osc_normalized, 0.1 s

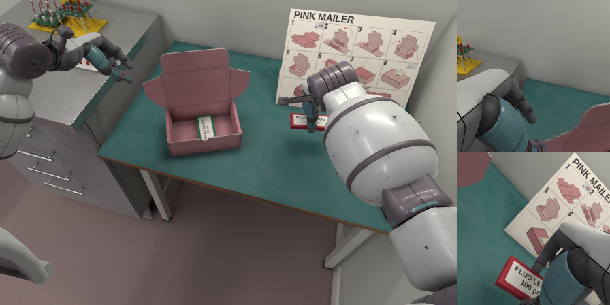R 704 -480 113, 2 -14 -99, 99 10 1, 30, tips 21 22 153, 22 89 155, 9 56 78. L 660 33 227, 23 -58 -78, -93 -37 0, 17, tips 22 -32 153, 23 -84 155, 9 -54 93. Base. Camera 103 -372 740, 56 12 -82, 21 -98 0

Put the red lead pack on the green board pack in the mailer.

[-0.007, 0.068, 0.023, 0.001, 0.003, 0.109, 0.75, 0.000, 0.000, 0.000, 0.000, 0.000, 0.000, 0.000, 0.000, 0.000, 0.000, 0.000, 0.000, 0.000, 0.000, 0.000, 0.72, 0.000, 0.000, 0.000, 0.000, 0.000, 0.000, 0.000, 0.000, 0.000, 0.000, 0.000, 0.000]
